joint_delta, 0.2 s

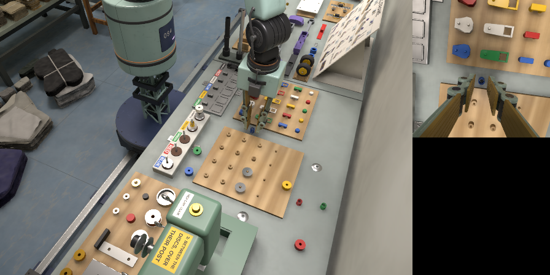R joints 29 47 112 0 21 -119, 658 -350 823, 0 0 -100, 100 0 0, 28. Torso joints 149. Base. Camera 817 -1062 1590, -27 59 -76, 91 42 0

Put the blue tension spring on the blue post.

R500509498499492512500 B500500500
